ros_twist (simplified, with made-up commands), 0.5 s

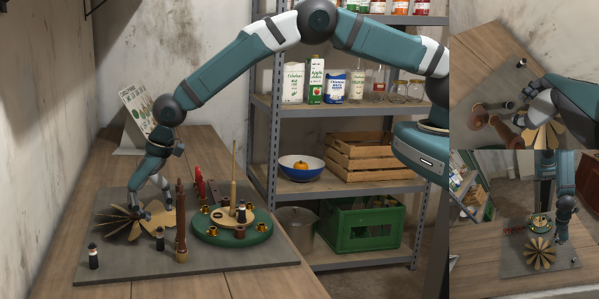R 712 -8 112, -34 -8 -94, 93 9 -35, 35, tips 15 22 124, 24 72 126, 6 72 125. Camera 608 848 521, -6 -96 -29, -100 5 2

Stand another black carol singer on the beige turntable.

twist: {linear: {x: -0.007, y: 0.009, z: -0.040}, angular: {x: 0.07, y: 0.13, z: -0.26}}
gripper: {position: 0.035}
thumb: {thumb_x: 0.000, thumb_y: 0.000, thumb_z: 0.000}
index: {index_x: 0.000, index_y: 0.000, index_z: 0.000}
middle: {middle_x: 0.000, middle_y: 0.000, middle_z: 0.000}
